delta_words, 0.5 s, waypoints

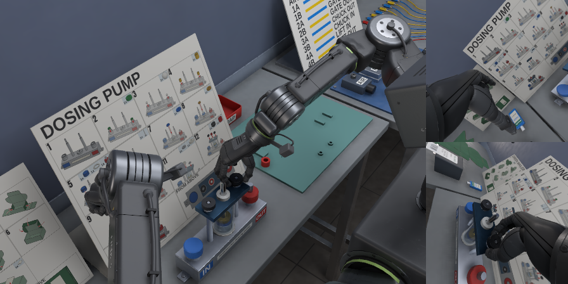R 34 766 746, 0 100 0, -99 0 -14, 26, tips 13 17 104, 20 55 106, 5 56 105, -8 34 55, -18 32 50. L -169 632 533, 0 100 0, 65 0 -76, 60, tips 13 11 103, 13 -87 104, 5 -37 62, -9 -34 56, -18 -33 50. Base. Camera 934, -1 66 75, 100 2 0

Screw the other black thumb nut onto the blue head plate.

R right 0 cw 3 close 22t508552469i496471485m498472484r500500496l501501497 L right 1 close 1t500500500i501498500m500500500r500501501l500500500 B500500500
